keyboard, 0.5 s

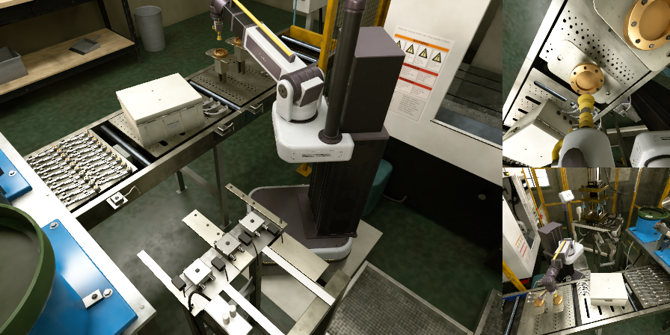R -162 706 1616, 0 100 0, 98 0 18, 40. Camera 928, 0 71 71, 100 0 0

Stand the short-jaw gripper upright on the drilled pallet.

> r28
